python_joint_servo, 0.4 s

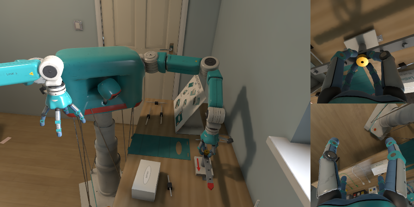R joints 89 65 -61 127 109 -96 4, 338 -199 331, -1 0 -100, 20 98 0, 126, tips 0 -73 123, 72 0 123, 0 72 123, -72 0 123. L joints 74 72 -92 90 -85 65 27, 475 408 107, -1 0 -100, 100 -9 -1, 33, tips 0 23 124, 24 0 124, 0 -24 124, -23 0 123. Torso joints 463. Base. Camera 1049 -148 780, -79 37 -49, 39 92 5
right.servo_j([1.552, 1.139, -1.062, 2.212, 1.902, -1.668, 0.072])
right.gripper.move(0.126)
right.move_thumb(0.000, -0.073, 0.123)
right.move_index(0.072, 0.000, 0.123)
right.move_middle(0.000, 0.072, 0.123)
right.move_ring(-0.072, 0.000, 0.123)
left.servo_j([1.289, 1.251, -1.608, 1.574, -1.484, 1.127, 0.474])
left.gripper.move(0.033)
left.move_thumb(0.000, 0.023, 0.124)
left.move_index(0.024, 0.000, 0.124)
left.move_middle(0.000, -0.024, 0.124)
left.move_ring(-0.023, 0.000, 0.123)
torso.move(0.463)
base.move(0.000, 0.000, 0.000)

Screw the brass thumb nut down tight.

right.servo_j([1.555, 1.139, -1.060, 2.210, 1.906, -1.671, 0.073])
left.servo_j([1.319, 1.255, -1.648, 1.579, -1.464, 1.109, 1.367])
left.move_index(0.023, 0.000, 0.123)
left.move_ring(-0.024, 0.000, 0.123)
torso.move(0.461)
